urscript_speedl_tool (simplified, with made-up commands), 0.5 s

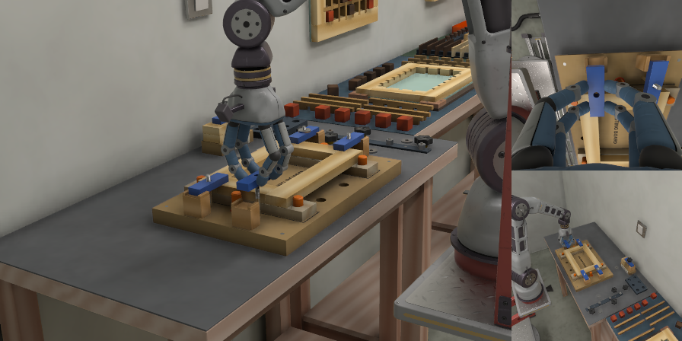R -16 452 1243, 1 100 -2, -82 2 58, 18, tips 19 -18 146, 18 17 146, -18 17 146, -18 -17 146. Base. Camera 531, -2 34 94, 100 5 0

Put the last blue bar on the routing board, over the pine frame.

speedl(in_tool([0.000, 0.000, 0.025, 0.00, 0.00, 0.00]), a=5)
rq_move(247)
set_thumb([0.000, 0.000, 0.000])
set_index([0.000, 0.000, 0.000])
set_middle([0.000, 0.000, 0.000])
set_ring([0.000, 0.000, 0.000])
set_base([0.000, 0.000, 0.000])
